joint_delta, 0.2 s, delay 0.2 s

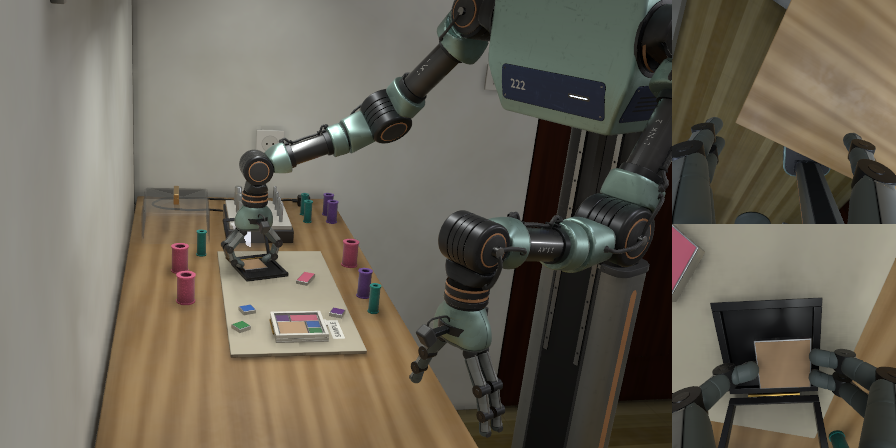R joints 6 39 58 42 -71 -12, 392 -561 23, 0 0 -100, 99 -16 0, 48, tips 0 -33 132, 12 32 132, -12 32 132. L joints 24 0 77 0 -101 90, 544 237 144, 0 0 -100, 0 -100 0, 126, tips 0 75 145, 12 -74 147, -12 -74 147. Torso joints 880. Base. Camera 1273 877 717, -58 -75 -33, -80 59 7

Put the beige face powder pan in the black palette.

R499503508501495504502t500498502i500502502m500502502 B500500500
